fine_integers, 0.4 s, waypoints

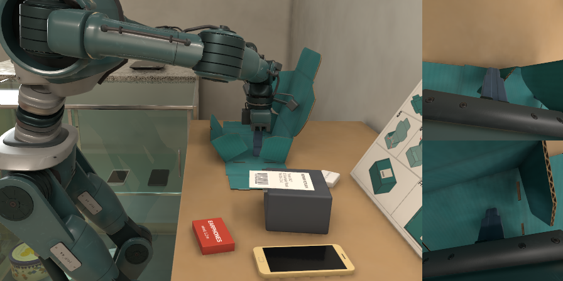R 490 -28 835, 0 1 -100, -12 -99 -1, 0. L 569 175 880, 33 -37 -87, -10 -93 36, 0. Base. Camera 260 -1001 1204, 10 94 -32, 99 -11 1
48962,-2764,83477,-31286,1880,-13,0,56899,17469,88006,27170,-564,4887,0,0,0,0

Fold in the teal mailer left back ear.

48925,-2744,82015,-31273,1871,87,45,54385,12707,87006,26280,-339,4180,0,-8,6,2
